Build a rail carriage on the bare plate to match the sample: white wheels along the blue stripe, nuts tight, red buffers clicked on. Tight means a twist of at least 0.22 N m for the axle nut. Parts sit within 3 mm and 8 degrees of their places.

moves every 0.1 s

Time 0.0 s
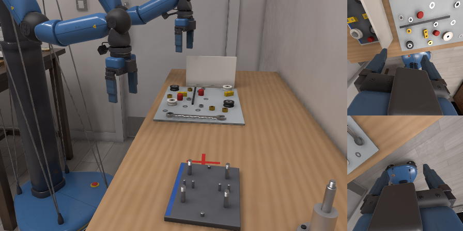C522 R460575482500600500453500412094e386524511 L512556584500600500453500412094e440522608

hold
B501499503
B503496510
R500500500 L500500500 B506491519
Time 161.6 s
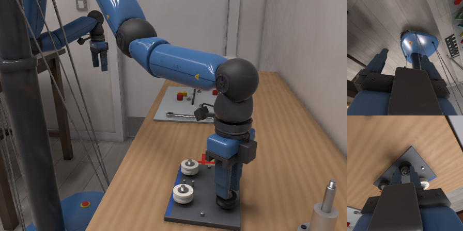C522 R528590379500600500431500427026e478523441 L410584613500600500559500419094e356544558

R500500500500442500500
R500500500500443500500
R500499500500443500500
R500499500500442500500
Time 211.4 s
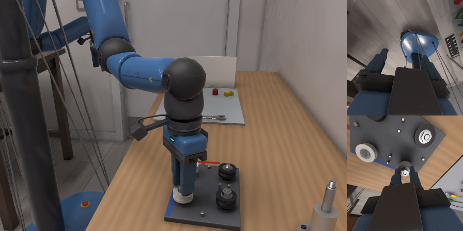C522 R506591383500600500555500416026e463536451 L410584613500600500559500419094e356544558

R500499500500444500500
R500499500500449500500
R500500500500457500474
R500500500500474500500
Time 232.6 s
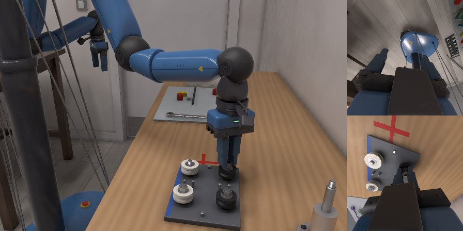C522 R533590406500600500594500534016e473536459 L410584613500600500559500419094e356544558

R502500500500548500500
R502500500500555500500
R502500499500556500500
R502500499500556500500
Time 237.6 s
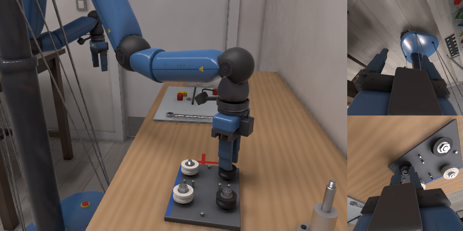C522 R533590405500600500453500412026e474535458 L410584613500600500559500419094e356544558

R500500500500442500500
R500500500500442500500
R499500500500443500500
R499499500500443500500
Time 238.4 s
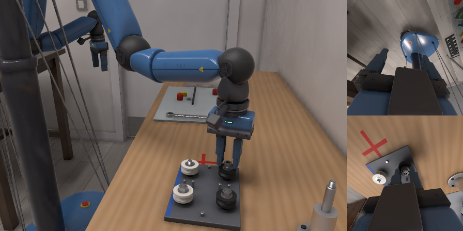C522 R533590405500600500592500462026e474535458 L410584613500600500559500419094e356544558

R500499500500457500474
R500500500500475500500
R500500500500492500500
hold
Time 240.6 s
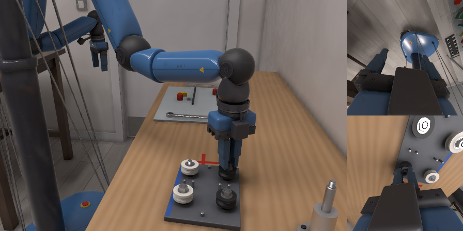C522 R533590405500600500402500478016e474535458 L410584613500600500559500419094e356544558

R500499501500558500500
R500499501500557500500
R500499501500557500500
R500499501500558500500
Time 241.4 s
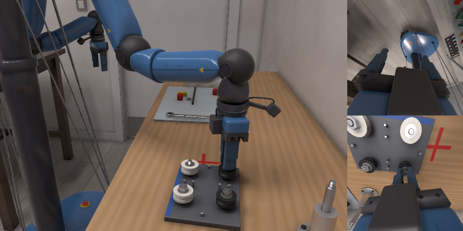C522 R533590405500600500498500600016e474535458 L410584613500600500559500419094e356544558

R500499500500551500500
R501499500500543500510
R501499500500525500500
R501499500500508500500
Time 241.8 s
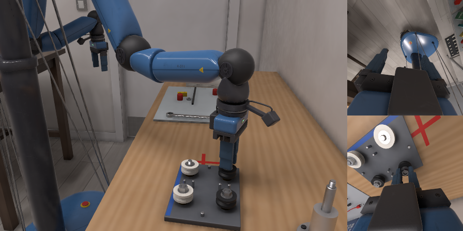C522 R533590405500600500548500588026e474535458 L410584613500600500559500419094e356544558

hold
R499500501500500500500
R499500500
hold
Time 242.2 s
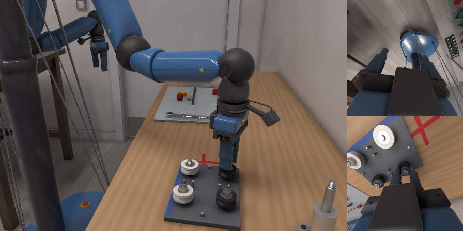C522 R533590405500600500549500587026e474535458 L410584613500600500559500419094e356544558

hold
hold
R500500500500475500500
R500500500500451500500
R500500500500443500500
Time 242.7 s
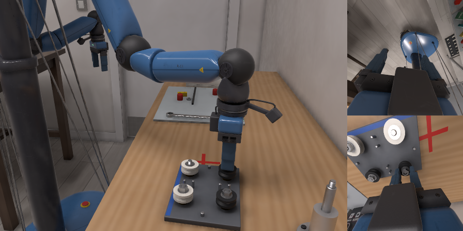C522 R533590405500600500513500599026e474535458 L410584613500600500559500419094e356544558

R500500500500442500500
R500499500500443500500
R500499500500443500500
R500500500500442499500
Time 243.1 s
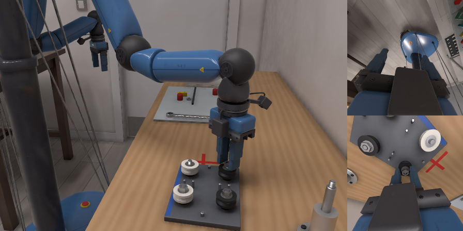C522 R533590405500600500431500573026e474535458 L410584613500600500559500419094e356544558

R500500501500442499500
R500500501500442500500
R500500500500443500500
R500499500500443500500
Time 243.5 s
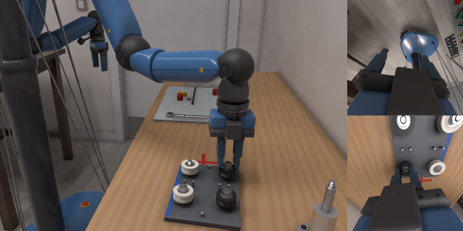C522 R533590405500600500400500492026e474535458 L410584613500600500559500419094e356544558

R500499500500442500500
R500500500500442500500
R499500500500443500500
R500500500499443500500
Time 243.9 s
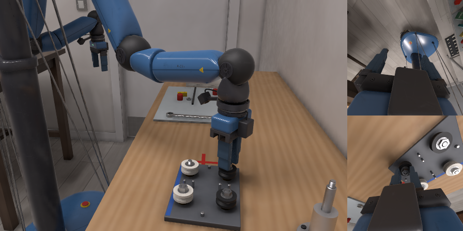C522 R533590405500600500435501424026e474535458 L410584613500600500559500419094e356544558

R500500500499443500500
R500499500500442500500
R500499500500442500500
R500500500500443500500
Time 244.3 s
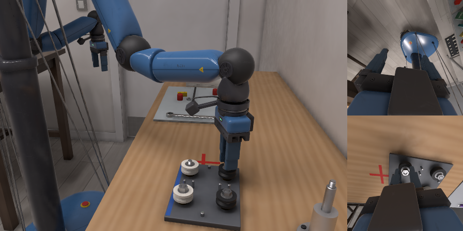C522 R533590405500600500529500404026e474535458 L410584613500600500559500419094e356544558

R500500500500443500500
R500500500500442500500
R499500500500443500500
R500499500500449500500
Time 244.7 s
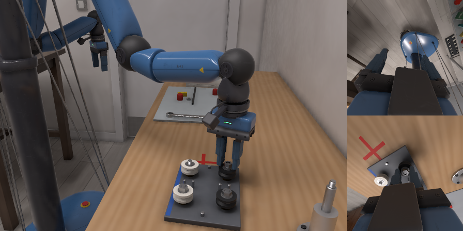C522 R533590405500600500592500462026e474535458 L410584613500600500559500419094e356544558

R500499500500457500474
R500500500500475500500
R500500500500492500500
hold
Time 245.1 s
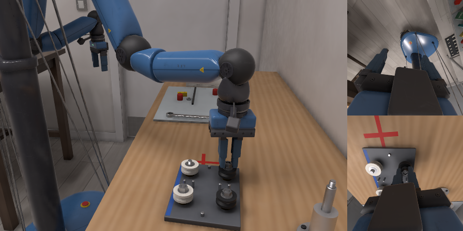C522 R533590405500600500600500502018e474535458 L410584613500600500559500419094e356544558

hold
hold
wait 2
R500500500500525500500
R500500500500549500500
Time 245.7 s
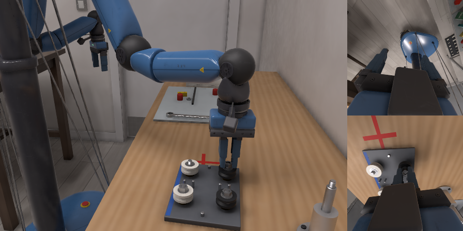C522 R533590405500600500599500486016e474535458 L410584613500600500559500419094e356544558

R500500500500556500500
R500500500500557500500
R500500500500558500500
R500500500500558500500
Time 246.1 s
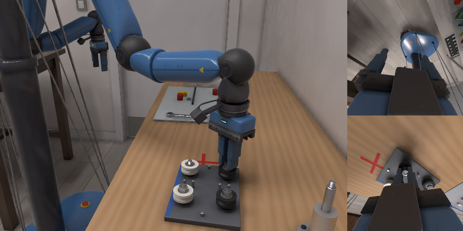C522 R533590405500600500561500421016e474535458 L410584613500600500559500419094e356544558

R500500500500558500500
R500500500500557500500
R500500500500557500500
R500500500500558500500
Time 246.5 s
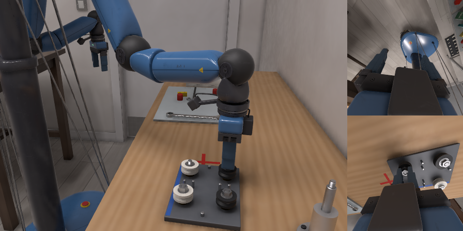C522 R533591405500600500466500406016e474535458 L410584613500600500559500419094e356544558

R500500500500558500500
R500500501500557500500
R500500501500557500500
R500500501501558500500
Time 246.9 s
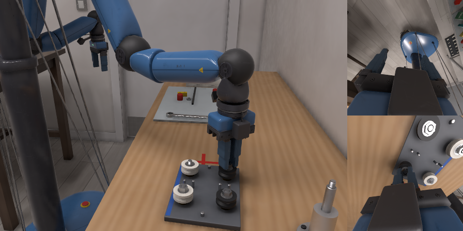C522 R533591405500600500410500457016e474535458 L410584613500600500559500419094e356544558

R500500501501558500500
R500500501500557500500
R500500501500557500500
R500500501501557500500
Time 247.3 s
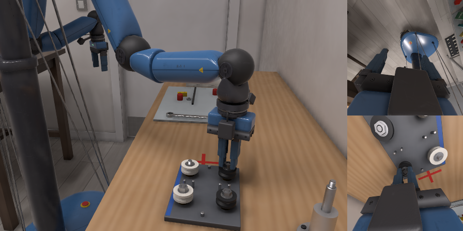C522 R533591405500600500415500553016e474535458 L410584613500600500559500419094e356544558

R500500501501557500500
R500500501500558500500
R500500500500558500500
R500500500501557500500
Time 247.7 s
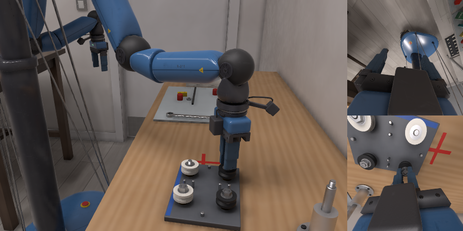C522 R533591405500600500477500597016e474535458 L410584613500600500559500419094e356544558

R500500500500551500500
R501500500500542500510
R501499500500525500500
hold
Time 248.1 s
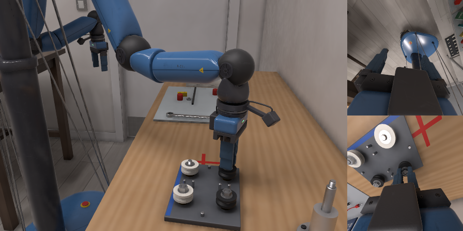C522 R533591405500600500548500588016e474535458 L410584613500600500559500419094e356544558

R500499500500501500500
hold
hold
R500500500
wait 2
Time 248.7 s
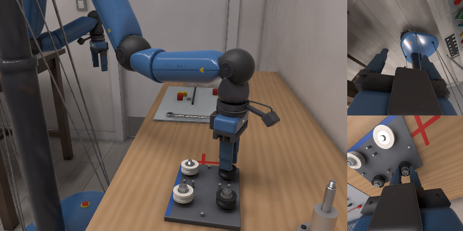C522 R533591405500600500549500587026e474535458 L410584613500600500559500419094e356544558

R500500500500475500500
R500500500500450500500
R500500500500443500500
R500500500500443500500
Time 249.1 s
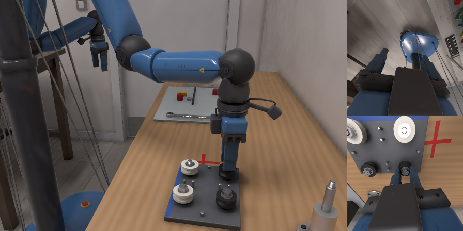C522 R533591405500600500502500600026e474535458 L410584613500600500559500419094e356544558

R500499500500443500500
R499499500500442500500
R499500500500442500500
R500500500501443500500
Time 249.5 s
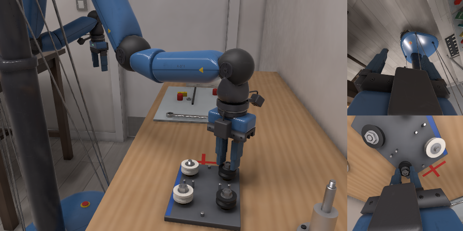C522 R533591405500600500423500564026e474535458 L410584613500600500559500419094e356544558

R500500500501443500500
R500500500500442500500
R500500500500442500500
R500499500500443500500
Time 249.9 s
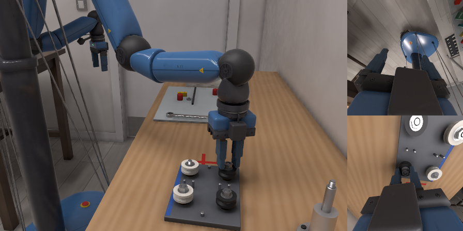C522 R533591405500600500405500470026e474535458 L410584613500600500559500419094e356544558

R500499500500443500500
R500500500500442500500
R500500500500442500500
R500500500500443500500
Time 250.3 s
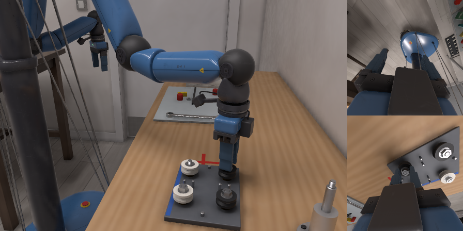C522 R533591405500600500463500407026e474535458 L410584613500600500559500419094e356544558

R500499500500443500500
R500499500500443499500
R500500500500442499500
R499500500500442500500
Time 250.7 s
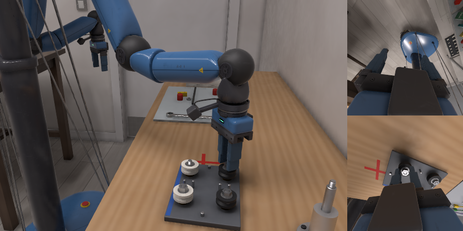C522 R533591405500600500539500408026e474535458 L410584613500600500559500419094e356544558

R500500500499443500500
R500500500499444500500
R500500501500449500500
R500499501500457500474
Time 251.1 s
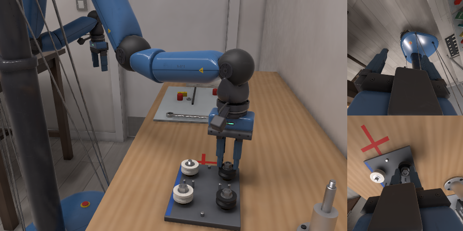C522 R533591405500600500598500479026e474535458 L410584613500600500559500419094e356544558

R500499500500475500500
R500500500500492500500
hold
hold
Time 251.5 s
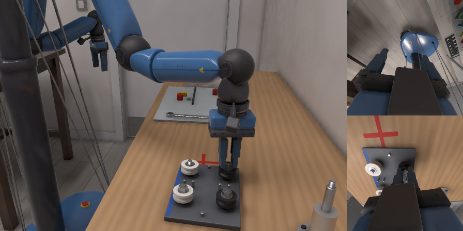C522 R533591405500600500600500502016e474535458 L410584613500600500559500419094e356544558

R500500500
hold
hold
R500500500500524500500
R500500500500549500500
